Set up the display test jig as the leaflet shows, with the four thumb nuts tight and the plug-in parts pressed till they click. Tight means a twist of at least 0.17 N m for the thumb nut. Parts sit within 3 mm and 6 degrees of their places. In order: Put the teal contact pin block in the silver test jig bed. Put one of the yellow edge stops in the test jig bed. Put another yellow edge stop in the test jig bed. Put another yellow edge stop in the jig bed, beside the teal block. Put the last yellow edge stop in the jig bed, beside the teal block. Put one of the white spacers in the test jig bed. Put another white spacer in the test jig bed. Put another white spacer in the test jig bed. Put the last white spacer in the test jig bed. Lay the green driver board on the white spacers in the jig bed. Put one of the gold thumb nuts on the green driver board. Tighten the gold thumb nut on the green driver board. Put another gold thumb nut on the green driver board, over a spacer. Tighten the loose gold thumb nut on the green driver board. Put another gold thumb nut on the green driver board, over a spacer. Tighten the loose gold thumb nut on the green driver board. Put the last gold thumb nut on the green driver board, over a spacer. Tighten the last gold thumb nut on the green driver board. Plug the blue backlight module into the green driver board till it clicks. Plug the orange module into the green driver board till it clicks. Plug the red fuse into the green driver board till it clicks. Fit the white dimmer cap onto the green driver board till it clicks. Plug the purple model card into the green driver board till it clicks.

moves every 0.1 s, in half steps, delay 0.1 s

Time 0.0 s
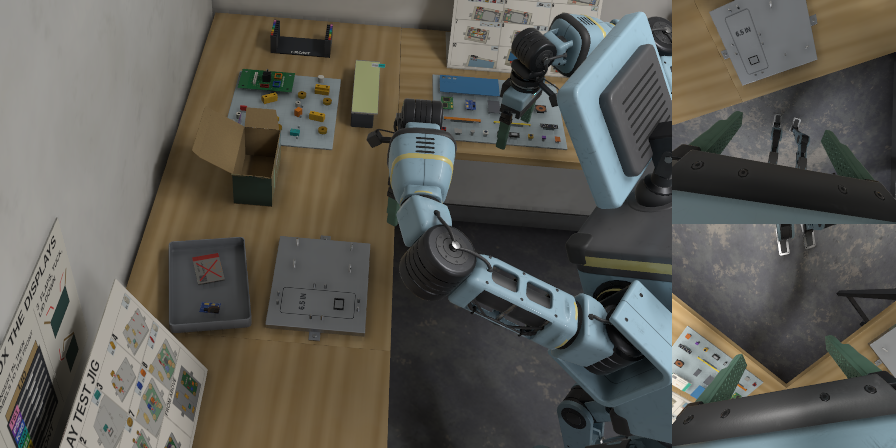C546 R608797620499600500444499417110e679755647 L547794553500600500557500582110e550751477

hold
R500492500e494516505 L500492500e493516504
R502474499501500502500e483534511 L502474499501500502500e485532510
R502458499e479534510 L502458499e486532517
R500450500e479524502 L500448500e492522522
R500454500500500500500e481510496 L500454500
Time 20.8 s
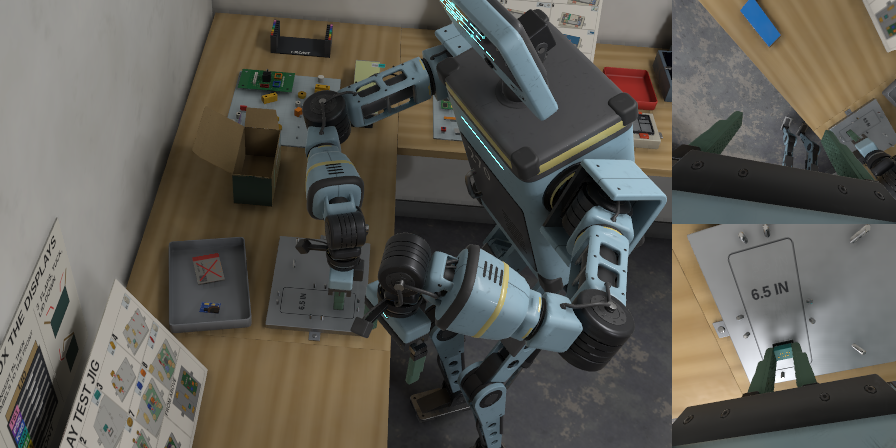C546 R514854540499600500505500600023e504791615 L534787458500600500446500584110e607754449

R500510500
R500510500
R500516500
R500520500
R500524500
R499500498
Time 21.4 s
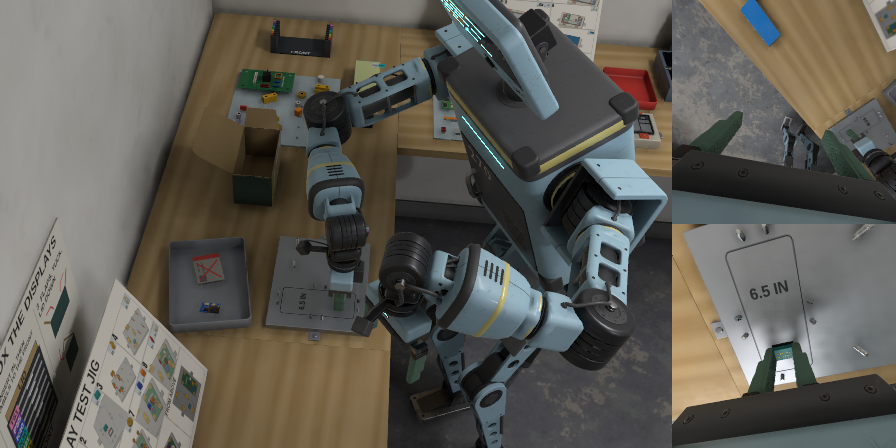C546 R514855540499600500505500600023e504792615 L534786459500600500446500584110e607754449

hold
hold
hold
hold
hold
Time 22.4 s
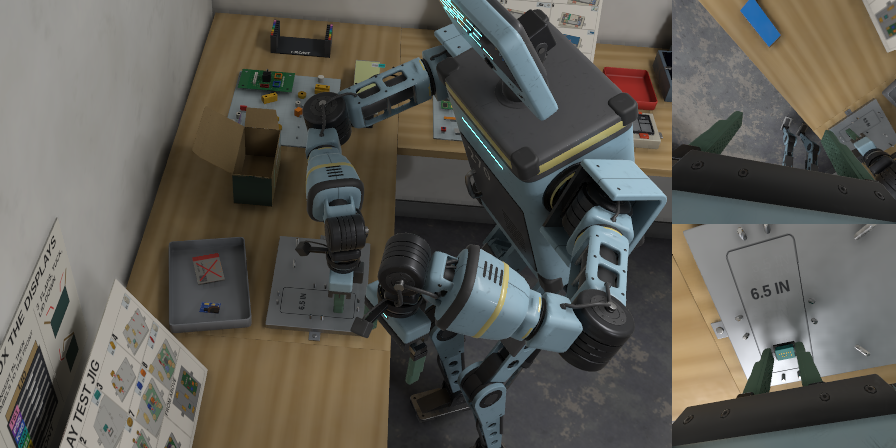C546 R514855540499600500505500600031e504792615 L534787458500600500446500584110e607754449

hold
R498492501
R498470501
R496450511
R493438535500502500500
R486442561500504500500
R480460585500504500500
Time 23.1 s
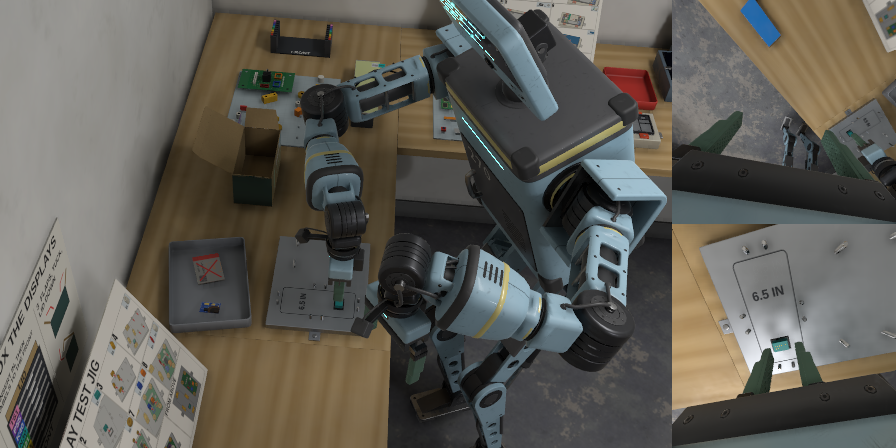C546 R513844545499600500506500600031e501785622 L534787458500600500446500584110e607754449

R479482599502504499500
R478494605502504499500
R478498605502504499500
R478500605502504499500
R478500605500504500500e509488607
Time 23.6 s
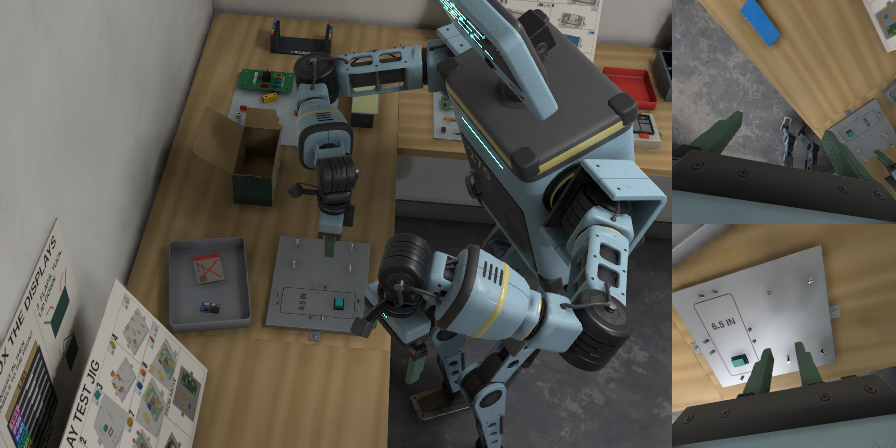C546 R507840571499600500509500600031e498784650 L534787458500600500446500584110e607754449

R478502605500504500500e517486606
R478500605502504499500
R478502605502504499500
R477500603500504500500
R478500605500504500500
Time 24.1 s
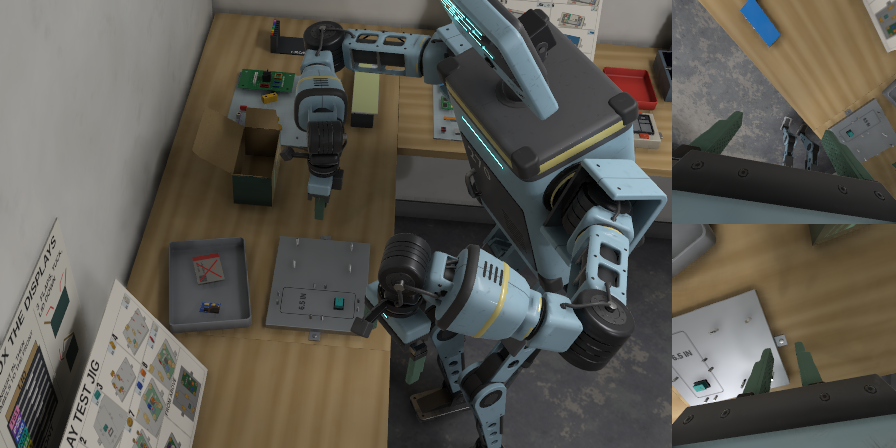C546 R501840599499600500513500599031e505781679 L534787458500600500446500584110e607754449

R480500606502504499500
R480500603502504499500
R480500603500504500500
R484500605501504502500
R491500607503504500500
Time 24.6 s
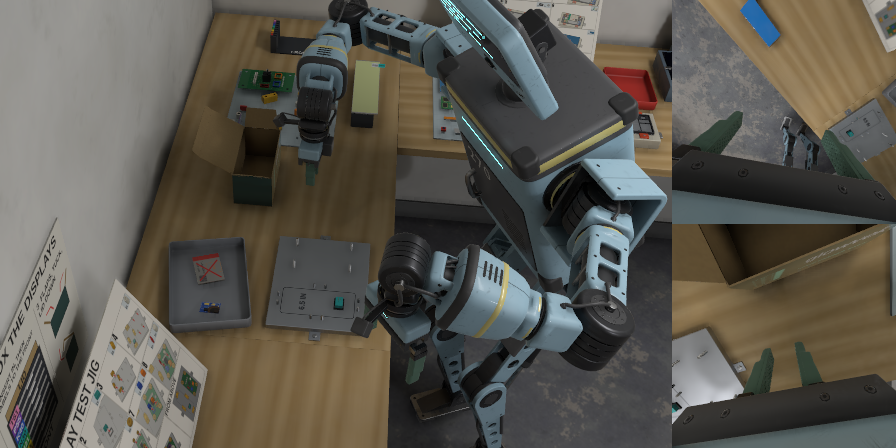C546 R496840628499600500517500599031e521777702 L534787458500600500446500584110e607754449

R495500606502504499500
R498500606500504500500
R501500607500504500500
R504500607500504500500
R507500607500504500500
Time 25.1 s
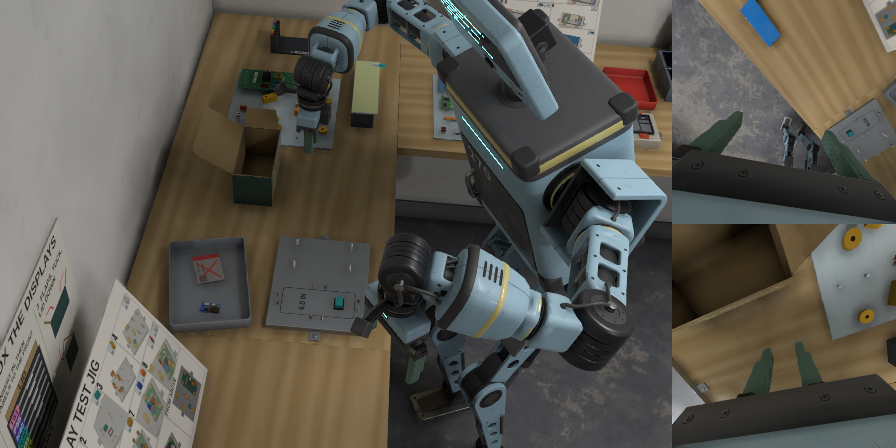C546 R495840656499600500520500598031e542771718 L534787458500600500446500584110e607754449

R507500607502504499500e578484536
R507500607502504499500
R505500605500506500500
R507504607
R506512600500504500500
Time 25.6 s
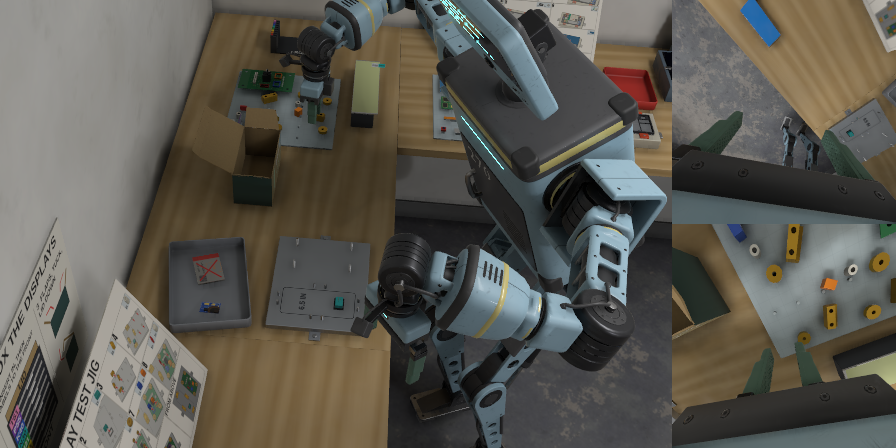C546 R497840685500600500524500597031e561767725 L534787458500600500446500584110e607754449

R504524583
R505534561503502500500
R501538533503502500500e500506500
R500534513e494510500
R500518503
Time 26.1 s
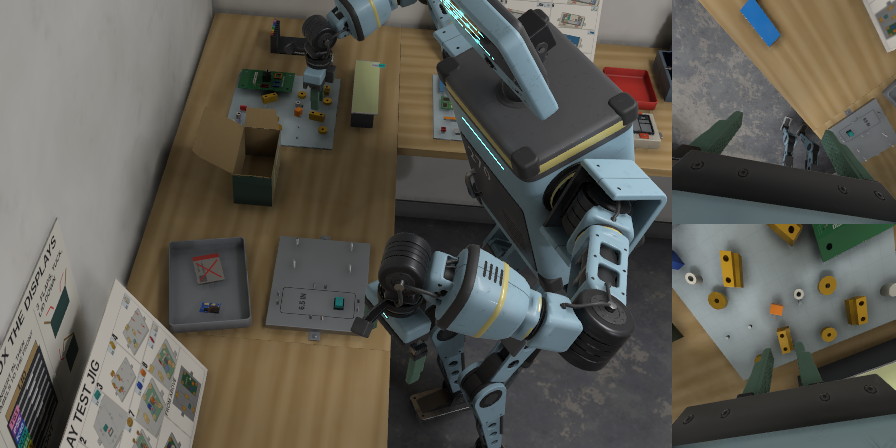C546 R498848701500600500527500596031e565766726 L534787458500600500446500584110e607754449

hold
hold
R502520499498500501500
R503538497
R502540499497500500500
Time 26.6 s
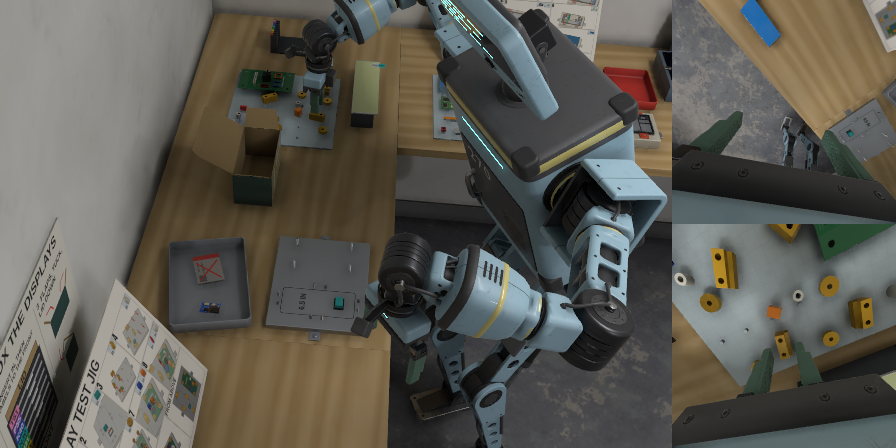C546 R498852702499600500527500596031e564767726 L534787458500600500446500584110e607754449

R500530500
R500518500
hold
hold
R502500499500500500469
